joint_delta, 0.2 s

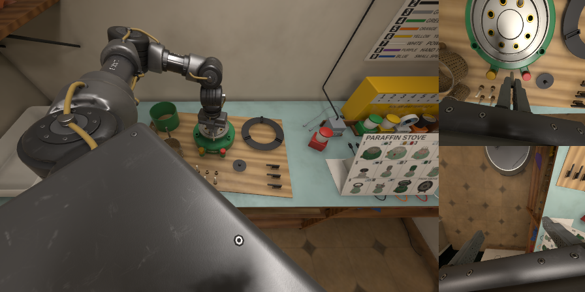R joints 133 43 -113 139 -72 26 -148, 375 -274 444, 0 0 -100, 48 88 0, 110. L joints 79 59 -100 109 -73 -12 -12, 435 401 175, 0 -1 -100, 49 -87 0, 6. Torso joints 895. Base. Head 43 56. Camera 102 50 779, 41 39 -83, 69 -73 0

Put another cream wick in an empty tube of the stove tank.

R499500499500500498500500 L529505496386501551433494 T501 B500500500
